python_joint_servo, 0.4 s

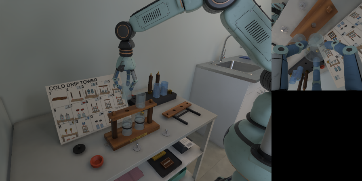R joints -38 36 76 -4 63 24, 463 363 282, 1 -1 -100, 96 27 0, 46, tips 0 -32 146, 24 14 146, -28 16 147. Torso joints 308. Base. Camera -106 705 568, 74 -52 -42, -57 -82 3
arm.servo_j([-0.670, 0.637, 1.330, -0.075, 1.101, 0.425])
arm.gripper.move(0.046)
arm.move_thumb(0.000, -0.032, 0.146)
arm.move_index(0.024, 0.014, 0.146)
arm.move_middle(-0.028, 0.016, 0.147)
torso.move(0.308)
base.move(0.000, 0.000, 0.000)

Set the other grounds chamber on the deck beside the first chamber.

arm.servo_j([-0.725, 0.610, 1.413, -0.076, 1.051, 0.483])
arm.gripper.move(0.031)
arm.move_thumb(0.000, -0.021, 0.143)
arm.move_index(0.014, 0.008, 0.142)
arm.move_middle(-0.015, 0.004, 0.141)
